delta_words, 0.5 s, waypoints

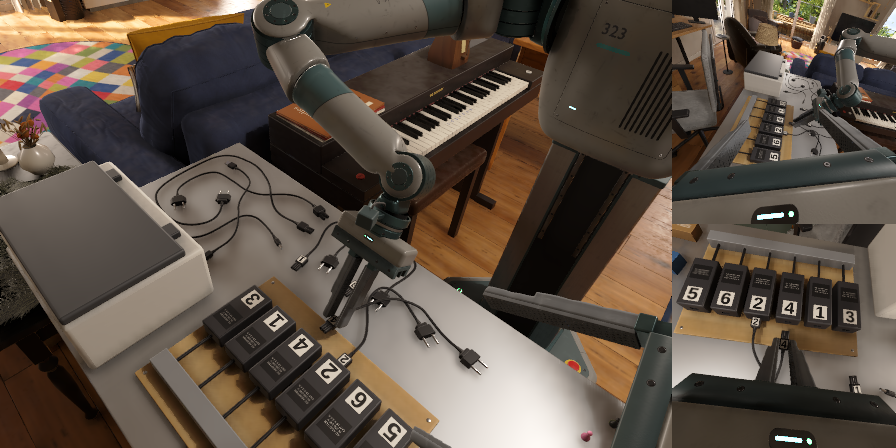R 25 604 414, -38 84 -38, -71 0 70, 18. L 126 338 181, -62 48 63, 53 -34 78, 128. Camera 647, 3 69 72, 100 -4 0

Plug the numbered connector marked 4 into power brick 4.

R left 12 down 7 near 9 tipaway 0 close 18 L right 0
